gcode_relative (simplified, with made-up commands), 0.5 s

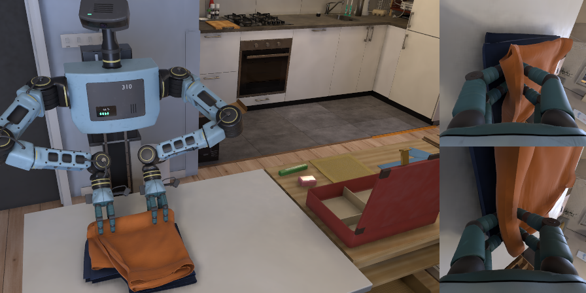R 418 -102 833, 65 -3 -76, 76 1 65, 3, tips 18 -11 129, 19 9 129, -19 10 129, -19 -9 129. L 423 69 835, 65 -1 -76, 76 2 65, 3, tips 19 10 128, 19 -9 128, -19 -8 129, -19 10 129. Base. Camera 1454 -152 1677, -82 34 -47, 36 93 4

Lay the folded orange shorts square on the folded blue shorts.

T1 G91 G1 X0.0 Y0.0 Z0.0 A0.0 B0.0 C0.0 S33.7
T1 M100 (thumb) -0.1 -38.7 16.5
T1 M100 (index) 0.0 51.6 27.4
T1 M100 (middle) 0.0 51.0 27.8
T1 M100 (ring) 0.0 -51.4 27.9
T2 G91 G1 X0.0 Y0.0 Z0.0 A0.0 B0.0 C0.0 S33.4
T2 M100 (thumb) 0.3 38.5 16.7
T2 M100 (index) 0.0 -51.0 27.6
T2 M100 (middle) 0.0 -51.0 28.6
T2 M100 (ring) 0.0 51.4 28.2
